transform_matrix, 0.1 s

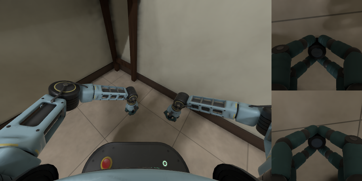R 411 -254 91, 1 0 -100, -74 -67 0, 0, tips 20 -5 130, 19 9 130, -19 9 130, -19 -9 130. L 455 28 88, 0 0 -100, 68 -73 -1, 4, tips 19 10 130, 19 -10 131, -19 -6 130, -19 7 130. Base. Head 0 50. Camera 129 -1 731, 64 0 -77, 0 -100 0
right matrix: 0.670 -0.742 0.007 0.411 -0.742 -0.670 -0.001 -0.254 0.005 -0.004 -1.000 0.091; gripper: 0.000; thumb: 0.020 -0.005 0.130; index: 0.019 0.009 0.130; middle: -0.019 0.009 0.130; ring: -0.019 -0.009 0.130
left matrix: 0.732 0.682 -0.004 0.455 0.682 -0.732 0.004 0.028 -0.001 -0.006 -1.000 0.088; gripper: 0.004; thumb: 0.019 0.010 0.130; index: 0.019 -0.010 0.131; middle: -0.019 -0.006 0.130; ring: -0.019 0.007 0.130
base: 0.000 0.000 0.000
head: -0.001 0.872

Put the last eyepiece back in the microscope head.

right matrix: 0.670 -0.742 0.006 0.411 -0.742 -0.670 -0.001 -0.254 0.005 -0.003 -1.000 0.091; thumb: 0.019 0.001 0.127; index: 0.019 -0.001 0.125; middle: -0.019 -0.001 0.125; ring: -0.019 0.002 0.125
left matrix: 0.732 0.682 -0.005 0.454 0.682 -0.732 0.004 0.028 -0.001 -0.006 -1.000 0.090; gripper: 0.000; thumb: 0.018 0.002 0.127; index: 0.019 0.003 0.125; middle: -0.019 0.003 0.126; ring: -0.019 -0.004 0.125
base: 0.000 0.000 -0.001
head: -0.003 0.871
